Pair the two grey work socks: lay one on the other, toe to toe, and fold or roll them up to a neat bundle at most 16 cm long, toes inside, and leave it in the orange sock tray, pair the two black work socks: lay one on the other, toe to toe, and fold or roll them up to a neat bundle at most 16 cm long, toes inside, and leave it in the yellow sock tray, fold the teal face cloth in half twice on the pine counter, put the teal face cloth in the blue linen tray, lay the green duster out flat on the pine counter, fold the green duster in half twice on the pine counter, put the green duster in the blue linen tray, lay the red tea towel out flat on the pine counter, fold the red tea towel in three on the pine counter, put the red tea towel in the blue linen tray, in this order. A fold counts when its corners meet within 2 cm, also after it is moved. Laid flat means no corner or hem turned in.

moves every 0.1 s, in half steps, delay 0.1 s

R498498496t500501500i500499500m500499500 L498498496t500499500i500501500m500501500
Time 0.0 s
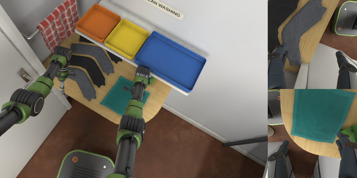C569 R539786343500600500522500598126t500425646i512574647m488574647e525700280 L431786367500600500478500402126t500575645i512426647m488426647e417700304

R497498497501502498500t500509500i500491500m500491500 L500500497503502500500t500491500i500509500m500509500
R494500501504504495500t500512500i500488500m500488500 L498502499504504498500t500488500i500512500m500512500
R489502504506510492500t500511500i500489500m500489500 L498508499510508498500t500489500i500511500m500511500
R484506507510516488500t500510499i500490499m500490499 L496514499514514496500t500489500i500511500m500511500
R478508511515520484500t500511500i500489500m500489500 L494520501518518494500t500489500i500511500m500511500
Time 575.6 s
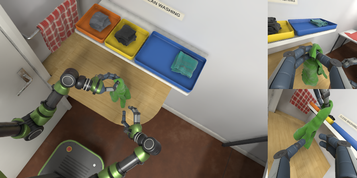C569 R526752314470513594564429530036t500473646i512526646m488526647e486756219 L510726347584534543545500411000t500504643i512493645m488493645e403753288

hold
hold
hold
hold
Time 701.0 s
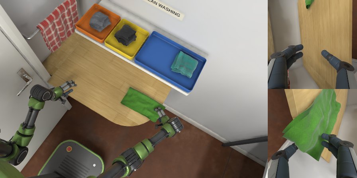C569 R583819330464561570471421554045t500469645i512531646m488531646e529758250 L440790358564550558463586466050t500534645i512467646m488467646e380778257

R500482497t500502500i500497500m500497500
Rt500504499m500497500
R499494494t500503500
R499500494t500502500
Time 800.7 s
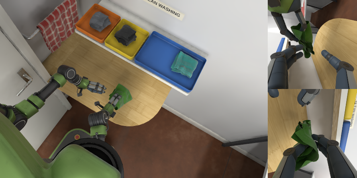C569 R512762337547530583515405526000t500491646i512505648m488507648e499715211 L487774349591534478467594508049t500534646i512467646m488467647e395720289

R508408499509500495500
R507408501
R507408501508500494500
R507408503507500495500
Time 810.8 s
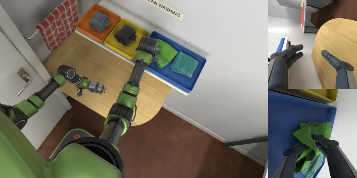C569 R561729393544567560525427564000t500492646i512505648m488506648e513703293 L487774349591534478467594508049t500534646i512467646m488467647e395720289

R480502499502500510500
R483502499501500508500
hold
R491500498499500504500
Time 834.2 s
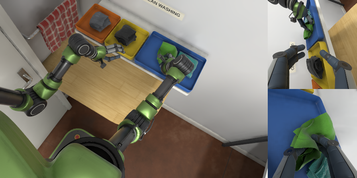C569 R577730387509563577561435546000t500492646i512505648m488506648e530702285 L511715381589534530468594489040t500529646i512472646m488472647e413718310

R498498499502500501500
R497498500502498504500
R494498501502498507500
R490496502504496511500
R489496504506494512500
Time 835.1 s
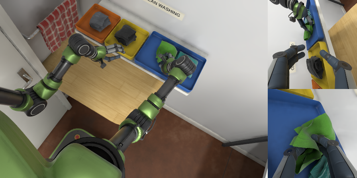C569 R575730388500560580565439546000t500492646i512505648m488506648e532701286 L511715381589534530468594489040t500529646i512472646m488472647e413718310

R483500505504492511500
R485498506504494508500
R485500506502494507500
R484498507502494507500
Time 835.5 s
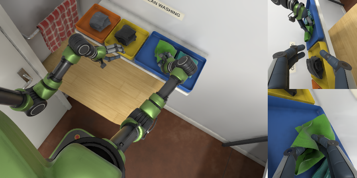C569 R572730390493558581566442547000t500492646i512505648m488506648e533700287 L511715381589534530468594489040t500529646i512472646m488472647e413718310

R482498506502492507500
R483500505502494507500
R486500504502494507500
R487500503
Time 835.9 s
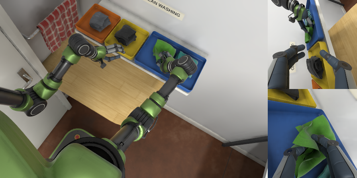C569 R570730391488557581567444549000t500492646i512505648m488506648e534699288 L511715381589534530468594489040t500529646i512472646m488472647e413718310

R490500502500496503500
hold
hold
hold
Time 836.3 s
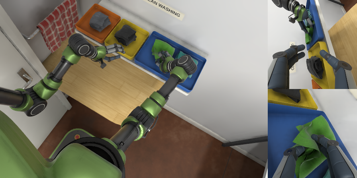C569 R569730391486557581567445550000t500492646i512505648m488506648e534698288 L511715381589534530468594489040t500529646i512472646m488472647e413718310

hold
R500494497503502500500 L503496500t500503500i500498500m500497500
R501492496506504499500 L510492500502502501500
R503486493510506498500 L520488504500502503500t500502500i500498500
R504482488513508497500 L529486506500504503500
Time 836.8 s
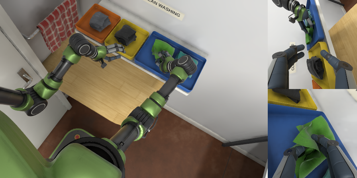C569 R569729391487555582567444548000t500492646i512505648m488506648e533699287 L512714381589535529467594489044t500531646i512470646m488470647e414718311

R509476486517512495500 L536484509499504504500
R510474485518514494500 L544480510499506504500
R510472485519516492500 L547480512499506504500
R507472485521516494500 L548480511499506504500
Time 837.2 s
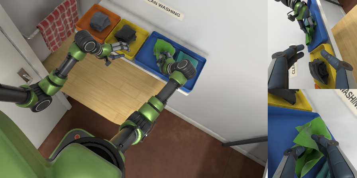C569 R571726390493549587569439540000t500492646i512505648m488506648e531702284 L518712382589536527465593490045t500531646i512470646m488470647e418717315

R506474487521516494500 L548484513499506504500
R506476487521514494500 L547488515499506504500
R507478488518514494500 L547492515497506503500
R507478488515512494500 L549496516
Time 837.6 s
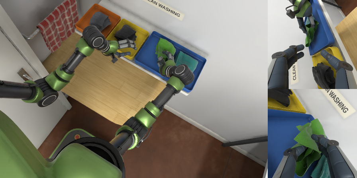C569 R573722388503538592569432526000t500492646i512505648m488506648e527707277 L527710385589539524462592490045t500531646i512470646m488470647e427713322

R506480489514510496500 L549496516499504502500
R505480491513510497500 L547498518500504503500
R505480491511508496500 L547498518
R505482491511508496500 L547500518500502503500
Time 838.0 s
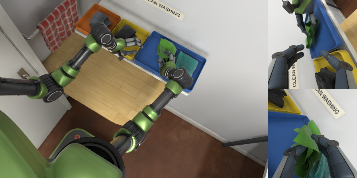C569 R574719386509532594569430517000t500492646i512505648m488506648e525710274 L535710388589540521461592490045t500531646i512470646m488470647e433709326

R505480491511508496500 L547500518500502503500
R505484491511508496500 L546502519499504502500
R503484493511510496500 L548500521499504502500
R503484493511510496500 L546502522
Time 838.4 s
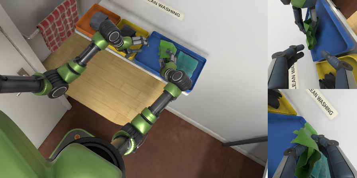C569 R576716385514526595568427510000t500492646i512505648m488506648e523711272 L543710391589541520460591491045t500531646i512470646m488470647e439705330

R503484493510510498500 L546504522500502503500
R501486493510508498500 L546506522500502503500
R501486493510508498500 L546506522500504503500
R501488493511508496500 L546506522
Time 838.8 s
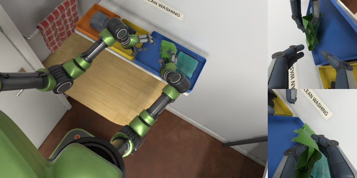C569 R577714384519521596567426503000t500492646i512505648m488506648e521712270 L550711395589543518458590491045t500531646i512470646m488470647e445700334

R501490496511508496500 L542508521
R501492496510508498500 L538508520499502502500
R500494497507506498500 L530506517
R497494497 L521504512
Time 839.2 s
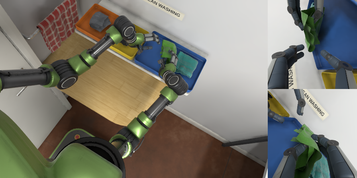C569 R577713384523516596566425496000t500492646i512505648m488506648e519714268 L557713398588544517457590491045t500531646i512470646m488470647e450694337

R497496497504502498500 L511504506
L503500503
hold
hold
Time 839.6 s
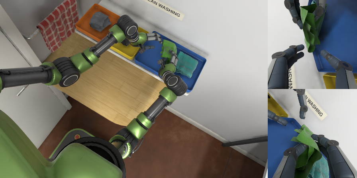C569 R577713384524514596566425495000t500492646i512505648m488506648e519714267 L559714399588544517457590491045t500531646i512470646m488470647e451693338

hold
R496498499
hold
hold
L496498499
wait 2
R498496499 L496496499500504500500t500503500i500497500m500498500
R498494499500498500500 L494494501t500504500i500496500m500496500
R498492499500494500500 L494492501500506500500t500504500i500495500m500496500
R498490499500490500500 L494492501500506500500t500503500m500496500
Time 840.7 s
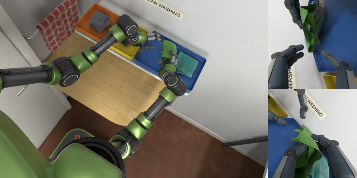C569 R577712384524514596566425495000t500492646i512505648m488506648e519714267 L559713399589544515457590492050t500534646i512467646m488467647e451692339

R498488499500488500500 L496492499500508500500t500504500i500496500m500496500
R498486499500486500500 L498492499500508500500t500504500i500496500m500496500
R498486499500484500500 L498492499500508500500t500505500i500496500m500495500
R498486499500484500500 L498490499500508500500i500496500
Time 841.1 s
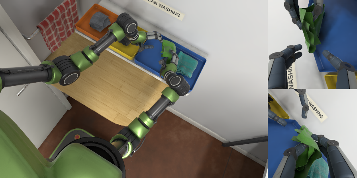C569 R577711384518514597566425498000t500492646i512505648m488506648e521713268 L559713399589544512457590493057t500538646i512463646m488464647e451692339

R498486499500484500500 L498490499t500504500i500496500m500495500
R498484499500484500500 L498490499500506500500t500504500i500496500
R497484497500484500500 L498492499500506500500t500504500i500495500m500496500
R500484497500484500500 L498492499500508500500t500504500m500496500
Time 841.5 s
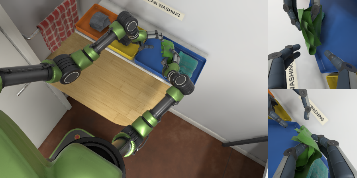C569 R577709384510514599566425504000t500492646i512505648m488506648e524711270 L559711399589544509456590495067t500543646i512459646m488459647e452690340

R498484499500484500500 L500494500500508500500t500504500i500496500m500496500
R498486499500484500500 L501494498501508498500t500504500i500496500m500496500
R498486499498484499500 L506494499501508498500t500504500i500496500m500496500
R498486499500484500500 L510496498t500504500i500496500m500496500
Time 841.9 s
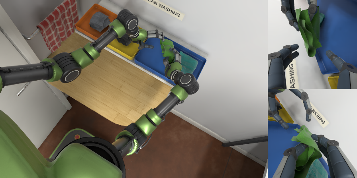C569 R578707384500514599565425511000t500492646i512505648m488506648e529709273 L560711399590544505456590497077t500548646i512454646m488454647e453689342

R498486499500486500500 L515498497500508500500i500496500m500496500
R498488499500488500500 L517502495t500502500
R498488499500490500500 L514500496500506500500
R496492499500492500500
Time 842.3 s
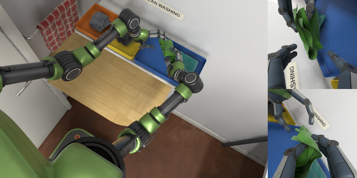C569 R578705384493515599564425516000t500492646i512505648m488506648e532707275 L562711399590544502456590499084t500551646i512450646m488450647e455686343

hold
hold
R496496499 L496498499
hold
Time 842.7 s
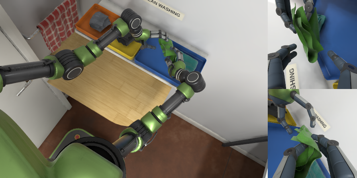C569 R578705384490514598564425517000t500492646i512505648m488506648e532706275 L563711399590544501456590499085t500551646i512450646m488450647e455685343

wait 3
L501502496
L505504494
L511508493
L512508492
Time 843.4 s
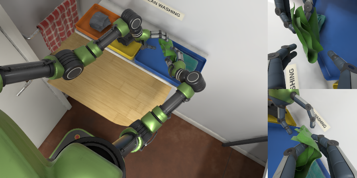C569 R578704384490514598564425517000t500492646i512505648m488506648e532706275 L564711398590544501456590499085t500551646i512450646m488450647e456685343

L515508491
L515506491
L515506491
L513504493
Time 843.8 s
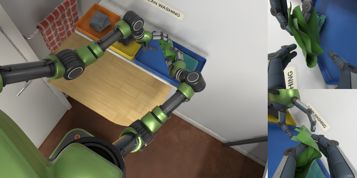C569 R578705384490514598564425517000t500492646i512505648m488506648e532706275 L567713397590544501456590499085t500551646i512450646m488450647e457684343

L513504493
L513502493
L513500493
L515498494
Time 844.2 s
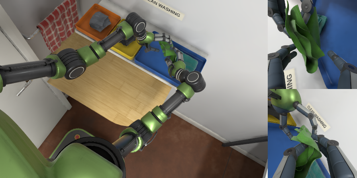C569 R578704384490514598564425517000t500492646i512505648m488506648e532706275 L570714397590544501456590499085t500551646i512450646m488450647e459682343

L515498494
L517498495
L517498495
L515498497
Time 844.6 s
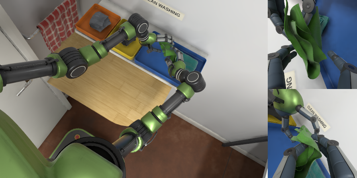C569 R578705384490514598564425517000t500492646i512505648m488506648e532706275 L573714396590544501456590499085t500551646i512450646m488450647e461679343

L515498497
L515498497
L517496498
L516496500
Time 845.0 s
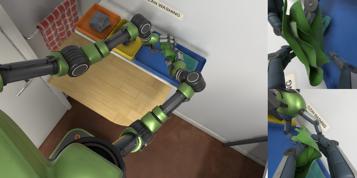C569 R578705384490514598564425517000t500492646i512505648m488506648e532706275 L576714396590544501456590499085t500551646i512450646m488450647e463676343

L511498499
hold
hold
hold
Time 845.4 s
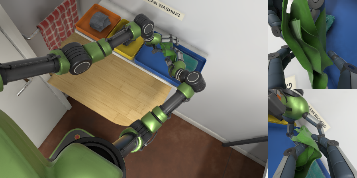C569 R578705384490514598564425517000t500492646i512505648m488506648e532706275 L578714396590544501456590499085t500551646i512450646m488450647e465673344

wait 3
L494494498t500498500i500502500m500502500
L493492499t500493500i500506500m500505500
L492490501t500499500i500501500m500501500
L490490500t500494500i500505500m500505500
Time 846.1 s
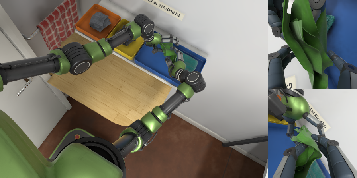C569 R578705384490514598564425517000t500492646i512505648m488506648e532706275 L578714396590544501456590500081t500549646i512451646m488451647e465673344

L490490500t500498500m500503500
L490490500t500496500
L490492500t500491499i500508500m500507500
L490492500t500495500i500505500m500505500
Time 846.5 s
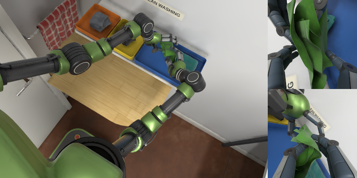C569 R578704384490514598564425517000t500492646i512505648m488506648e532706275 L578713396590544501456590500073t500545646i512456646m488455647e465673344

L489492501t500499500i500501500m500501500
L489490501t500495500i500504500m500504500
L487490503t500498500i500503500
L487490503t500496500m500503500
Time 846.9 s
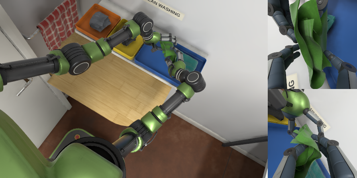C569 R578705384490514598564425517000t500492646i512505648m488506648e532706275 L577712397590544501456590499063t500540646i512460646m488459647e464674344

L486488504t500491498i500508499m500507499
L486488504t500496500i500505500m500505500
L486488504i500501500m500502500
L486490504t500495500i500504500m500504500
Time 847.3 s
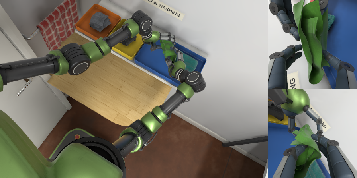C569 R578704384490514598564425517000t500492646i512505648m488506648e532706275 L575710397590544501456590499049t500532645i512467646m488466646e463675344

L486490504t500499500i500503500m500503500
L486492504t500497500
L486494504t500492498i500506499m500507499
L486494504t500497500i500504500m500505500
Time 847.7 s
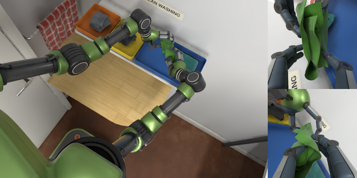C569 R578705384490514598564425517000t500492646i512505648m488506648e532706275 L574709398590544501456590500044t500530645i512469646m488468646e463676345

L487496503i500504501
L489498501t500499500i500501500
L492502501t500498501i500502501m500502501
L493504499t500498500i500502500m500502500
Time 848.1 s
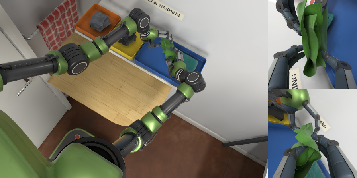C569 R578705384490514598564425517000t500492646i512505648m488506648e532706275 L572709399590544501456590499036t500526645i512474646m488473646e462677345

L493504499t500493499i500506499m500506499
L491504498t500496500i500505500m500505500
L491504498t500497501i500505500m500505500
Lt500497501i500504500m500504500
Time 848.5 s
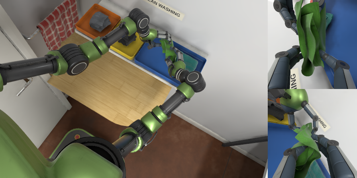C569 R578705384490514598564425517000t500492646i512505648m488506648e532706275 L572710399590544501456590499026t500521645i512478646m488478646e461677345

L494504498t500499500i500501500m500501500
L494504498t500492497i500506498m500506498
L493504499t500487495i500511497m500511497
L491504498t500485494i500512496m500512496
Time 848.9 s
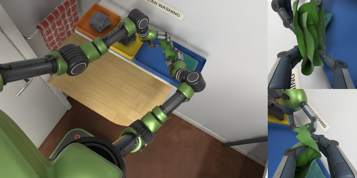C569 R578705384490514598564425517000t500492646i512505648m488506648e532706275 L572711399590544501456590500016t500516644i512483646m488483645e461678345

L491504498i500509497m500509497
L491504498t500493498i500507498m500506498
L491506498m500505499
L493506499i500508498m500505499
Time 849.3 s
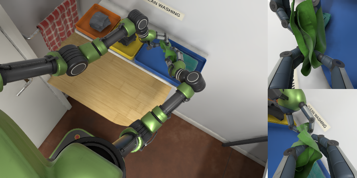C569 R578705384490515598564425518000t500492646i512505648m488506648e532706275 L571712399590544501456590499001t500507641i512488644m488491643e460679345

L493506499t500494498m500506499
L493506499t500493497i500510497
Lm500507498
L493502499
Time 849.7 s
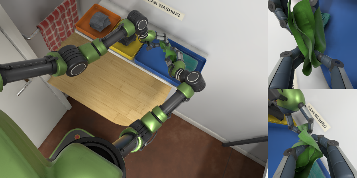C569 R578705384490515598564425518000t500492646i512505648m488506648e532706275 L571713399590544501456590499001t500507642i512487645m488491644e460679345

Li500511496
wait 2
L494498501
L496496499
Lt500493497
L497494500m500506498
